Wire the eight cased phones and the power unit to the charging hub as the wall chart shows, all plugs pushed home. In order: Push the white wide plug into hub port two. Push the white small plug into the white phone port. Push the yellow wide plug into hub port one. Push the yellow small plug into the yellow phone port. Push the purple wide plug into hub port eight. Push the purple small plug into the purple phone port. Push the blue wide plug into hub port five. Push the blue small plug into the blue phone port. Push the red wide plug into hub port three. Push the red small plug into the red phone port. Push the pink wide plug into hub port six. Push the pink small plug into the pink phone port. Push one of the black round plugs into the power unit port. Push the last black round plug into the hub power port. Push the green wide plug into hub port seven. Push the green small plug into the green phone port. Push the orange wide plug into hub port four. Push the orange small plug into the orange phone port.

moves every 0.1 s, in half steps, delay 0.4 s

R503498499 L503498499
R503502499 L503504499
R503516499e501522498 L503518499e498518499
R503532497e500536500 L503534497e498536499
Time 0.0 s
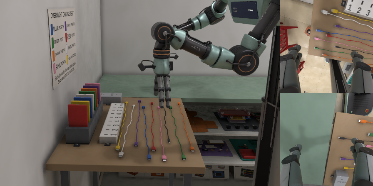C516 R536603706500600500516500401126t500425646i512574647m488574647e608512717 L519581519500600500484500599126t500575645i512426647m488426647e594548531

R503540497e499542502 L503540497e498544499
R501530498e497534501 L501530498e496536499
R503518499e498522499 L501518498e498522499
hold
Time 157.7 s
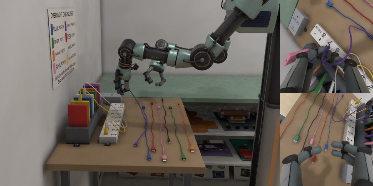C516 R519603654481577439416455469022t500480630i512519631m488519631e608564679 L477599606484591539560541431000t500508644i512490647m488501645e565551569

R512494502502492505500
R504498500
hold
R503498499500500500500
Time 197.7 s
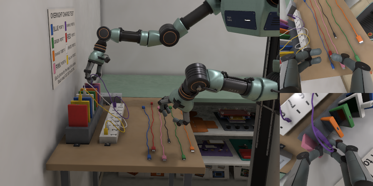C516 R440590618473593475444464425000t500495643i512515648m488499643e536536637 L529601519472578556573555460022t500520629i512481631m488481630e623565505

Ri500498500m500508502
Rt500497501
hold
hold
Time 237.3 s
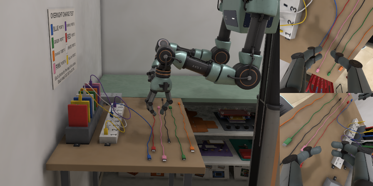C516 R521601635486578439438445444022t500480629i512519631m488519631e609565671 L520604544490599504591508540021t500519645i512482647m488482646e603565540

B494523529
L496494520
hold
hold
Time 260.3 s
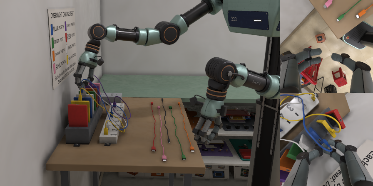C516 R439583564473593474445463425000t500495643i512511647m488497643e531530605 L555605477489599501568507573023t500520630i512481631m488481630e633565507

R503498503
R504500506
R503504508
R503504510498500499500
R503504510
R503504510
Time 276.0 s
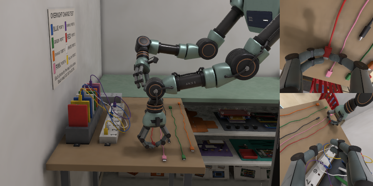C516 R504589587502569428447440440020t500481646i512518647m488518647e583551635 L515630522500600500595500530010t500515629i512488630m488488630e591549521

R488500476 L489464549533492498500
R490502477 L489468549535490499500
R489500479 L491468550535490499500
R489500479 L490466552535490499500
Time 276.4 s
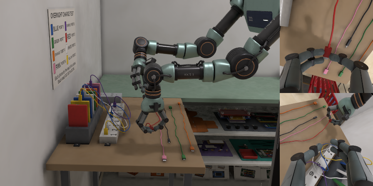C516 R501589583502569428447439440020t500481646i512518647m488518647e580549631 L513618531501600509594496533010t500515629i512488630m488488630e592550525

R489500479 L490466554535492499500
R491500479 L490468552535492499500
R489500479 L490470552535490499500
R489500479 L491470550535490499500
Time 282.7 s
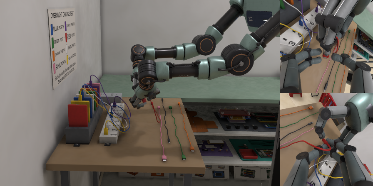C516 R503595567509567426445442440000t500495643i512510647m488497643e576545622 L506600563497570571587466537022t500520629i512481630m488481630e587545521

L508502484
L505500493
hold
hold
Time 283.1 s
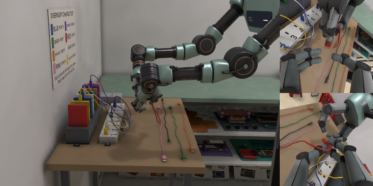C516 R503595567509567426445442440000t500495643i512510647m488497643e576545622 L508602557497570571587466537022t500520629i512481630m488481630e589548518

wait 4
R500498504502502501500 L508500495500504506500
R499498508504504501500 L513502488497510514500
R498500512507506503500 L521504480496514522500
R496502516510506506500 L526504478495518528500
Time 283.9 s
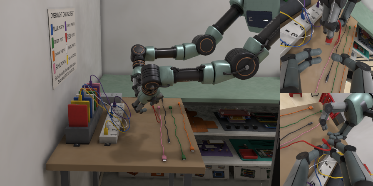C516 R503595567509567426445442440000t500495643i512510647m488497643e576545622 L509602555497570571587466537022t500520629i512481630m488481630e590548517

R493502517510506506500 L529506475495522528500
R493500517511508504500 L529506475494522528500
R493502517511508504500 L529504475494522528500
R494502515511508504500 L530502477494522528500
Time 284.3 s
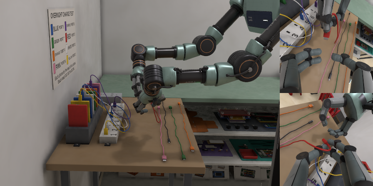C516 R502596569506569428444443440000t500495643i512510647m488497643e577546622 L511603553495571570592475532022t500520629i512481630m488481630e593551516

R493502517510508506500 L534502479491524529500
R494500515509506505500 L533500481492524527500
R494502515509506504500 L535498481492522527500
R493502517511508504500 L535498481492522527500
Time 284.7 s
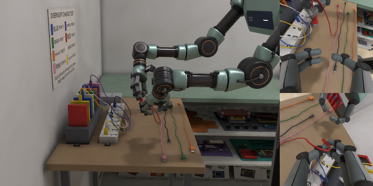C516 R500597572500575434443446439000t500495643i512510647m488497643e579548622 L516604547491573568599497517022t500520629i512481630m488481630e601556514

R493502517511508504500 L536496484490524526500
R494502515511508504500 L536494486491524524500
R493502517510508506500 L537494487491526524500
R493502517510506506500 L537492487491526524500
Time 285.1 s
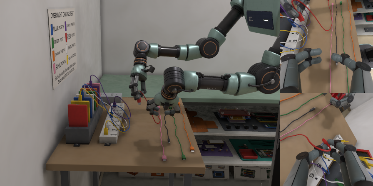C516 R498598576494580440441449438000t500495643i512510647m488497643e581549622 L523605542487574566598518499022t500520629i512481630m488481630e611560512

R493502517511506504500 L539490487491526524500
R494502515511508504500 L540490490491526524500
R494502515511508504500 L540488490491526524500
R493502517511508504500 L540488492491526522500
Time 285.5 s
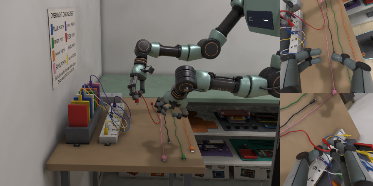C516 R496599580487584447439452437000t500495643i512510647m488497643e582550622 L531604539484576563591536479022t500520629i512481630m488481630e619563510

R494500515509506504500 L534490494491520518500
R498500510506504502500 L523492496493514512500
L511496498497508507500
R501500503
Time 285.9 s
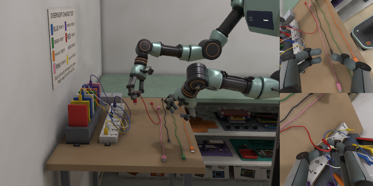C516 R494600583482588455437455436000t500495643i512510647m488497643e583550621 L539602536482577561577550460022t500520629i512481630m488481630e629565508

hold
hold
hold
hold
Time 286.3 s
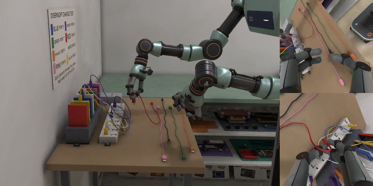C516 R493600586479589460436457437000t500495643i512510647m488497643e584551620 L544601535481578559566555449022t500520629i512481630m488481630e634565506

B504499505
R502498501 B515498518
B528497533
B537496542
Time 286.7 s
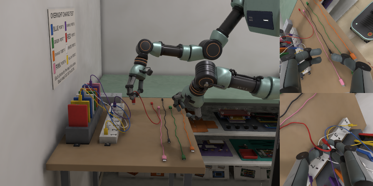C516 R493600586479589460436457437000t500495643i512510647m488497643e584551620 L544601535481578559566555449022t500520629i512481630m488481630e634565506

B538496544
B530497535
B515499518
hold
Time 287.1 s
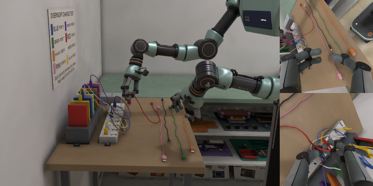C516 R486599575482589459441456432000t500495643i512510647m488497643e575550617 L540600528476578558569555453022t500520629i512481630m488481630e631565506

hold
hold
hold
R486506499500500500500 L486504499
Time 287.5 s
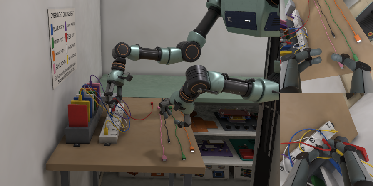C516 R472602560487590458446458427000t500495643i512510648m488497643e559551609 L530602518473578556573555460022t500520629i512481630m488481630e626565504

hold
hold
hold
hold
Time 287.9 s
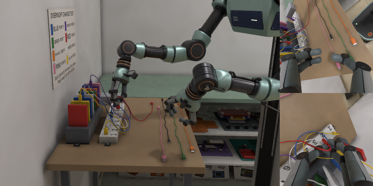C516 R476600561485589457446457428000t500495643i512510648m488497643e560551609 L534601519472578555573555459022t500520629i512481630m488481630e627565504

hold
R495502509505504504500
R485504516510508506500
R481512522516512508500
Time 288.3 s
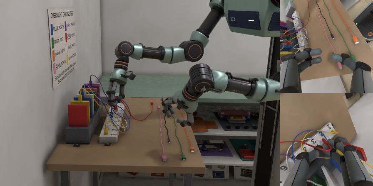C516 R475600561485589457446456428000t500495643i512510648m488497643e560551609 L533601519472578556573555459022t500520629i512481630m488481630e626565504

R477520525517512511500
R476536518512508509500
R473546509505504504500
R479544505
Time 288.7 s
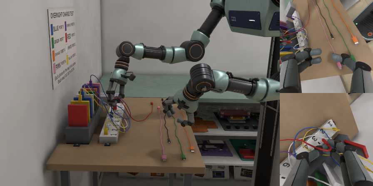C516 R473601564481591463445459428000t500495643i512510648m488497643e560551609 L533601519472578556573555459022t500520629i512481630m488481630e626565504

R490528503
R499512502
R504500501
hold
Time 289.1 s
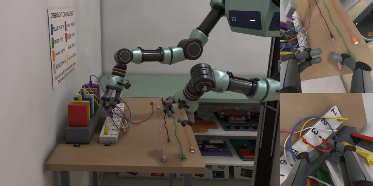C516 R467610567475592471443461428000t500495643i512510648m488497643e558549608 L533601519472578556573555459022t500520629i512481630m488481630e626565504

hold
hold
hold
hold
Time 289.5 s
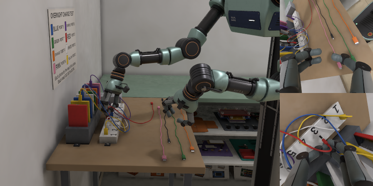C516 R466613567475592471443461428000t500495643i512510648m488497643e556548609 L533601519472578556573555459022t500520629i512481630m488481630e626565504

hold
hold
R504500501
R504504501
R504506501
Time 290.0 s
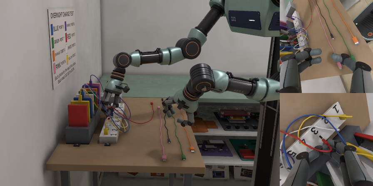C516 R466613567475592471443461428000t500495643i512510648m488497643e556548609 L533601519472578556573555459022t500520629i512481630m488481630e626565504

R504506501499498502500
R504508500
R504508500
R504508501
R504508501
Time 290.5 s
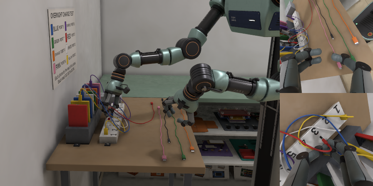C516 R466614567475592470443461428000t500495643i512510648m488497643e556548609 L533601519472578556573555459022t500520629i512481630m488481630e626565504

R504508501
R502506501
R502506501
R501506503
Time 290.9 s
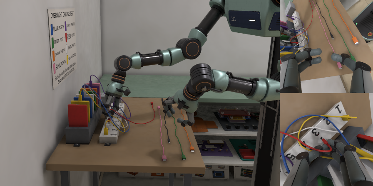C516 R466616567474592470444461427000t500495643i512510648m488497643e556548609 L533601519472578556573555459022t500520629i512481630m488481630e626565504

R503508503
R506510502
R506512502
R505514504
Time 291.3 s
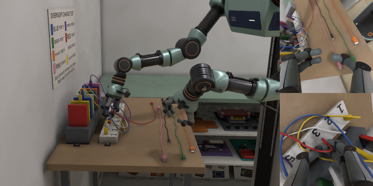C516 R466618567474592470444461427000t500495643i512510648m488497643e556548609 L533601519472578556573555459022t500520629i512481630m488481630e626565504

R507518505
R507520505
R509522505
R507520505t500523485i500471484
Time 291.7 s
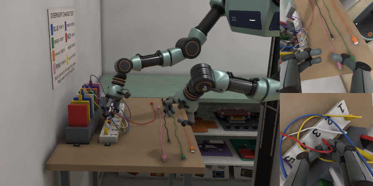C516 R467619567474592470444460427000t500495643i512511648m488497643e556548609 L533601519472578556573555459022t500520629i512481630m488481630e626565504

R507520505
R509520505
R509522505
hold
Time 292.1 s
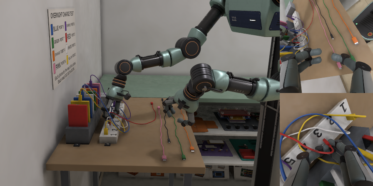C516 R467621567474592470444460428000t500497642i512512648m488497643e555548609 L533601519472578556573555459022t500520629i512481630m488481630e626565504

hold
R505510504501500498500
R504500501500500500500
R502498501 L499498502
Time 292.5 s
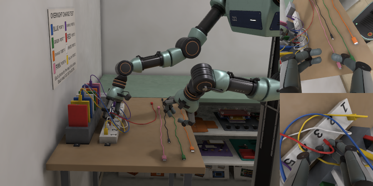C516 R467621567473591469444459428000t500498641i512513648m488497643e555547609 L533601519472578556573555459022t500520629i512481630m488481630e626565504

Rt500522486i500471485m500485491
Rt500514492i500478489m500493495
Rt500497500i500493496m500509501
Rt500485503i500504498m500519503
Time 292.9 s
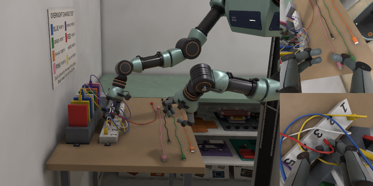C516 R467621567473591469444459428000t500498641i512512648m488497643e556548610 L533601518472578556573555459022t500520629i512481630m488481630e626565504

Rt500483504i500506499m500519504
Rt500483504i500506499
Rt500493502i500505500
Ri500501500m500502500
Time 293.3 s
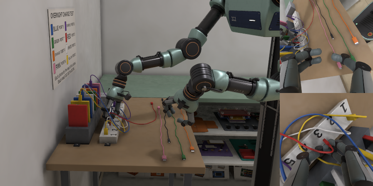C516 R467621567473591469444459428000t500496642i512513648m488501643e556548609 L533601519472578556573555459022t500520629i512481630m488481630e626565504

hold
hold
R502498501i500499500
hold
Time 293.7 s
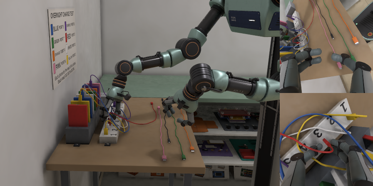C516 R467621567473591469444459428020t500481645i512519646m488518647e556548609 L533601519472578556573555459022t500520629i512481630m488481630e626565504

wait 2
R504498501
R507500505
R512498509501500498500t500498500
R514478514
R514454514500500500500
R522440509496502499500t500501500
